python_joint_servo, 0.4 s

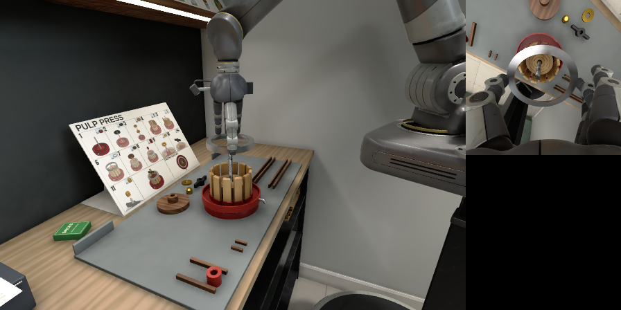R joints -49 22 -10 107 -12 61 56, 450 330 220, 0 0 -100, 81 -59 0, 130, tips 0 -80 176, 30 98 175, 0 74 178, -30 98 176. Torso joints 797. Base. Camera -89 778 429, 71 -61 -35, -65 -76 -2
arm.servo_j([-0.847, 0.379, -0.173, 1.864, -0.208, 1.063, 0.977])
arm.gripper.move(0.130)
arm.move_thumb(0.000, -0.080, 0.176)
arm.move_index(0.030, 0.098, 0.175)
arm.move_middle(0.000, 0.074, 0.178)
arm.move_ring(-0.030, 0.098, 0.176)
torso.move(0.797)
base.move(0.000, 0.000, 0.000)

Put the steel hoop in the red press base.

arm.servo_j([-0.853, 0.457, -0.154, 1.917, -0.139, 0.899, 1.032])
arm.gripper.move(0.115)
arm.move_thumb(0.000, -0.057, 0.179)
arm.move_middle(0.000, 0.039, 0.179)
